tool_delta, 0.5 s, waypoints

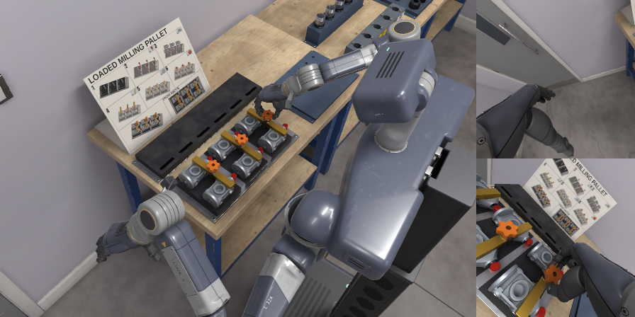R 137 1111 998, 1 100 0, -89 0 45, 29, tips 15 24 124, 24 68 125, 6 69 125, -10 43 56, -22 42 51. L -211 943 413, 7 99 -13, 97 -10 -24, 96, tips 15 12 123, 21 -106 124, 4 -106 125, -13 -107 122, -28 -104 102. Base. Camera 1215, 3 81 59, 100 -3 0

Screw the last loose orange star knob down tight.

R499501500500501615486t503520495i498491498m500489496r500500500l501500500 L500500500 B500500500
